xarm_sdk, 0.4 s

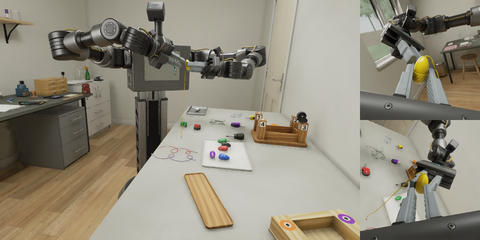R 527 -56 385, -16 92 -35, 53 38 76, 15. L 526 -19 370, -15 -99 6, -84 9 -54, 23. Base. Camera 1383 -421 406, -88 38 -28, 39 92 3
right.set_servo_cartesian([526.6, -56.4, 384.9, 114.8, -33.5, 175.4])
right.set_gripper_position(116)
left.set_servo_cartesian([526.3, -18.6, 369.5, -83.9, -57.3, 166.4])
left.set_gripper_position(181)
base.move(0.0, 0.0, 0.0)

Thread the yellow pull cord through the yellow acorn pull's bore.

right.set_servo_cartesian([540.6, -52.0, 362.0, 108.5, -50.5, 177.4])
left.set_gripper_position(0)
base.move(0.1, 0.0, 0.0)
